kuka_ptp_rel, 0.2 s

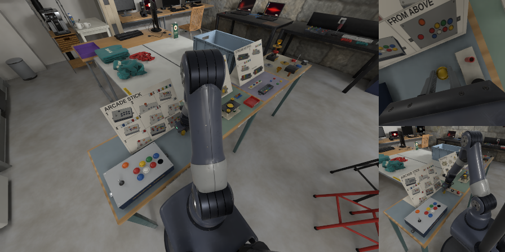R joints 20 39 106 25 18 132, 485 -120 40, 33 2 -94, 8 -100 0, 29. Torso joints 510. Camera 7 114 711, 55 -33 -77, -51 -86 0

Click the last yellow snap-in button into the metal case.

PTP_REL {A1 -0.06, A2 -0.10, A3 0.10, A4 -0.11, A5 0.02, A6 0.12}
GRIP(20.8)
